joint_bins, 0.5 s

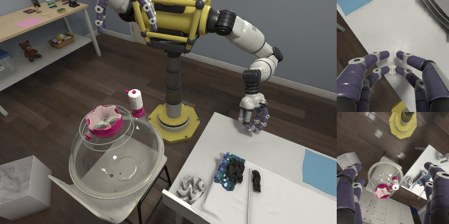R joints 141 9 -104 76 140 -99 -49, 571 0 1330, 0 0 -100, -39 92 0, 202, tips 29 -117 235, 29 116 235, -29 116 235, -29 -116 235. L joints -40 46 30 142 -150 91 -29, 384 708 694, 35 33 -88, 68 -73 0, 21, tips 29 23 234, 29 -23 233, -29 -23 233, -29 22 233. Torso joints 557. Camera 1269 477 1655, -62 -26 -74, -37 93 -2

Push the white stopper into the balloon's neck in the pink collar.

128 128 128 128 128 128 128 255 128 128 128 128 128 128 128 128 128 128 128 128 128 127 125 128 124 128 130 30 128 132 130 128 123 130 128 123 130 128 134 130 128
